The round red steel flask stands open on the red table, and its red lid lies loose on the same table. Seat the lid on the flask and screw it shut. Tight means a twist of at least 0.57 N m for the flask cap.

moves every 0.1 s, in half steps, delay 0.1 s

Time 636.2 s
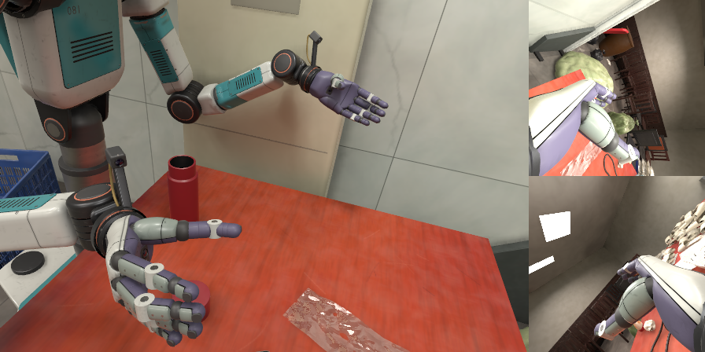C533 R494558305597483482479478405093t515490622i521603619m504605623r487605619l472601598e375585343 L558556421522485404409460486093t515510622i521397619m504395623r487394619l472399598e455593486

hold
L498502500
L490512500502502500500
L473526498504504497500
L457542498505504495500e451512513
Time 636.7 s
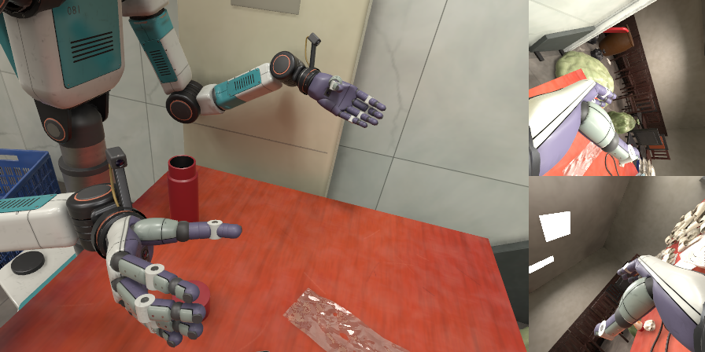C533 R494558305597483482479478405093t515490622i521603619m504605623r487605619l472601598e375585343 L556558421520486403409461487093t515510622i521397619m504395623r487394619l472398598e455593486

R498498500 L441558499507506495500e434514516
L427568501509508495500e421512524
L415572503509508495500e411506529
L406572504509506493500e402500533
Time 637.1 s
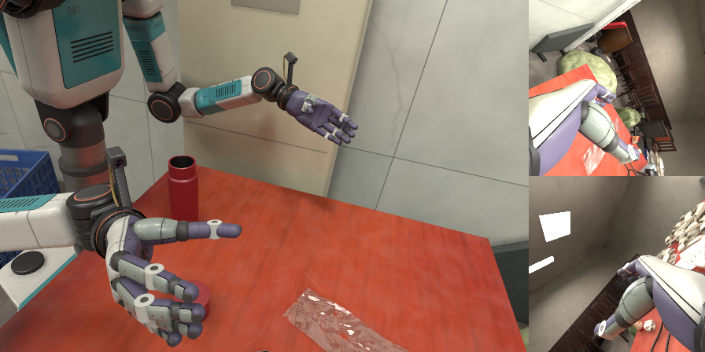C533 R494558305597483482479478405093t515490622i521603619m504605623r487605619l472601598e375585343 L542572421516491402407465488093t515510622i521397619m504395623r487394619l472398598e441596490

L402568507509506493500e400494535
L402562511507506495500e402486535
L405552512508504497500e408480532
L413542513508502497500e417476529
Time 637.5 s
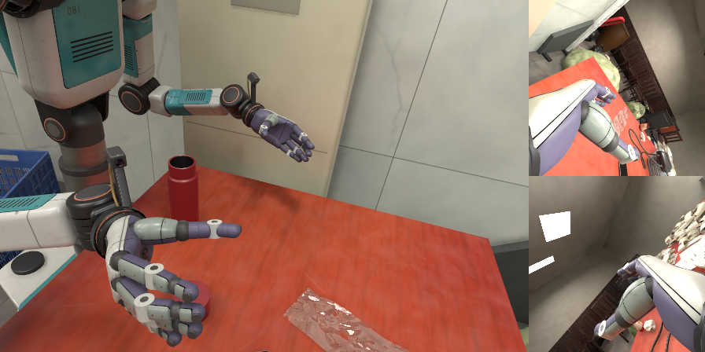C533 R494558305597483482479478405093t515490622i521603619m504605623r487605619l472601598e375585343 L520587423511497401405470490093t515510622i521397619m504395623r487394619l472398598e418595497

L427534511506502497500e431476525
L441524509506502497500e446478520
L459516508e464482516
L477508506
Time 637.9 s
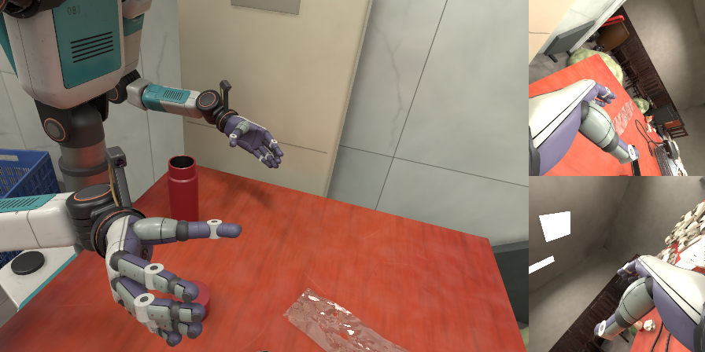C533 R494558305597483482479478405093t515490622i521603619m504605623r487605619l472601598e375585343 L505594425511502401404472489093t515510622i521397619m504395623r487394619l472398598e402590502

hold
hold
hold
R500494500 L500496500e503496504
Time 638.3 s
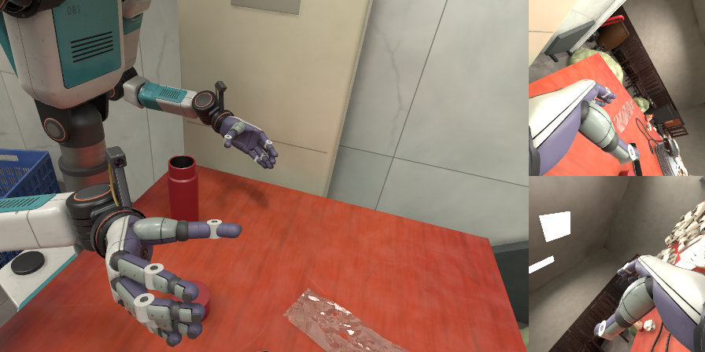C533 R494558305597483482479478405093t515490622i521603619m504605623r487605619l472601598e375585343 L503595425510502401404472489093t515510622i521397619m504395623r487394619l472398598e399588504

R500482500e502492514 L500482500e506484513
R498466500e504482524 L500466500e511466521
R498452502e503472522 L500454500e509458519
R500446502e504466514 L500446500e506458511
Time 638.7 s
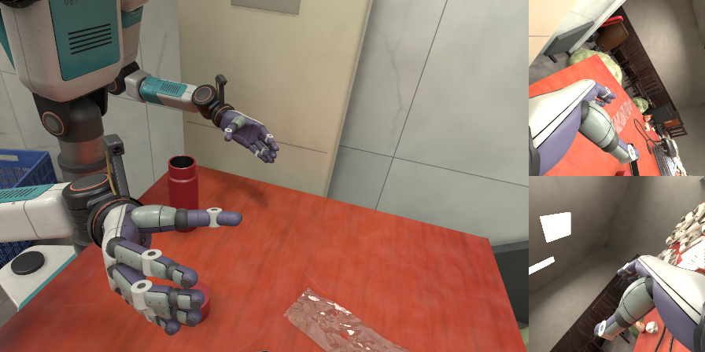C533 R494552305597483482479478405093t515490622i521603619m504605623r487605619l472601598e375583345 L503589425510502401404473490093t515510622i521397619m504395623r487394619l472398598e401584506

R500452500e504466512 L500450500e503460510
R500458500e502466512 L500458500e503460510
R500460500e502466512 L498460500e503460510
R500462500e502466512 L498462500e505460509
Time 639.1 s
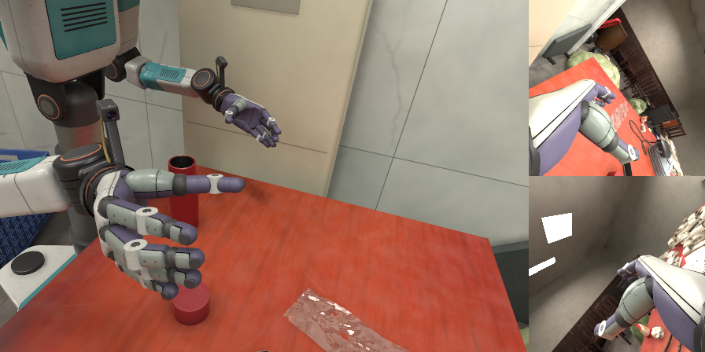C533 R494541306597483482479478405093t515490622i521603619m504605623r487605619l472601598e376575348 L503579425510502401404472490093t515510622i521397619m504395623r487394619l472398598e402575508

R500466500e502466512 L500466500e506460511
R500476500e500468516 L500476500e511458517
Re500484514 Le510474515
hold
